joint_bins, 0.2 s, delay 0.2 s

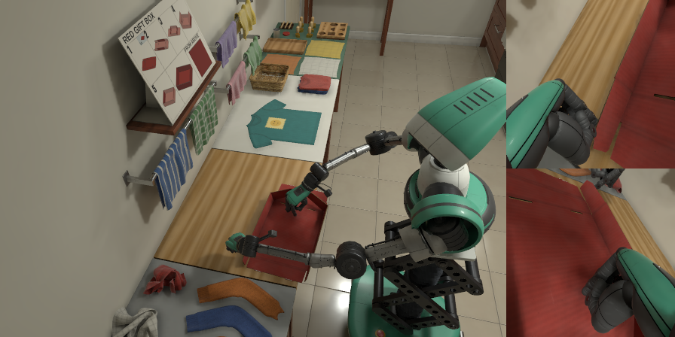R joints 49 36 -59 98 44 -53 13, 531 -45 16, 6 5 -100, 76 64 8, 0, tips 21 44 80, 17 47 124, 6 43 75, -10 40 66, -22 39 60. L joints 63 16 -21 39 57 -65 -51, 694 213 43, 5 -5 -100, -71 70 -7, 0, tips 21 -44 80, 17 -47 124, 6 -43 75, -10 -40 66, -22 -39 60. Torso joints 255. Base. Camera 359 1027 1303, 23 -70 -68, -96 -26 -6

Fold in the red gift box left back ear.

128 128 128 128 128 128 128 0 128 128 128 128 128 128 128 128 128 128 128 128 128 128 128 114 135 129 156 127 123 140 0 128 128 128 128 128 128 128 128 128 128 128 128 128 128 128 128 128 128 128
